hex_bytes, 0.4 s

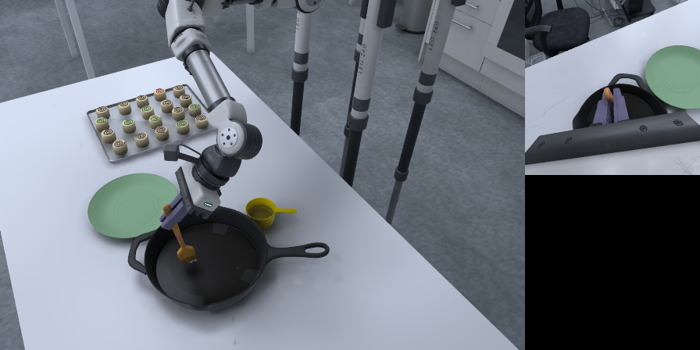R -186 678 597, -65 73 -22, -33 -1 94, 6. Base. Camera 1590, 0 68 73, 100 0 0

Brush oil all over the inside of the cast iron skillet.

8413DC843800800800FFF800800800
